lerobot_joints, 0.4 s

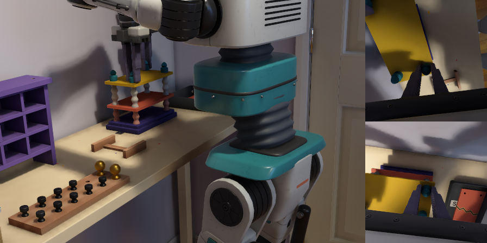R joints 90 21 -84 56 87 -95 26, 603 -179 185, 0 0 -100, 16 -99 0, 25. L joints 101 6 -101 75 103 -83 -22, 490 -13 186, 0 0 -100, -100 -2 0, 25. Torso joints 395. Base. Camera -673 1049 510, 64 -71 -29, -75 -66 -4
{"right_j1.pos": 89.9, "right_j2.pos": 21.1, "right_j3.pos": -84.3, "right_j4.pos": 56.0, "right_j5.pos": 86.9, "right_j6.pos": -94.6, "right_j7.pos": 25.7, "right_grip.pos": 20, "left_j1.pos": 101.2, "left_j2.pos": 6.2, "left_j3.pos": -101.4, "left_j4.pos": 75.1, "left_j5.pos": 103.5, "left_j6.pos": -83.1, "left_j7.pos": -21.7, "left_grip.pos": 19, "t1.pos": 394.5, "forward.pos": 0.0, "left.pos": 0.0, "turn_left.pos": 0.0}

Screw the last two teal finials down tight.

{"right_j1.pos": 88.9, "right_j2.pos": 20.9, "right_j3.pos": -82.2, "right_j4.pos": 56.0, "right_j5.pos": 85.1, "right_j6.pos": -95.7, "right_j7.pos": 76.1, "right_grip.pos": 0, "left_j1.pos": 99.0, "left_j2.pos": 6.5, "left_j3.pos": -98.3, "left_j4.pos": 74.9, "left_j5.pos": 100.7, "left_j6.pos": -85.3, "left_j7.pos": -72.1, "left_grip.pos": 0, "t1.pos": 394.8, "forward.pos": 0.1, "left.pos": 0.0, "turn_left.pos": 0.0}
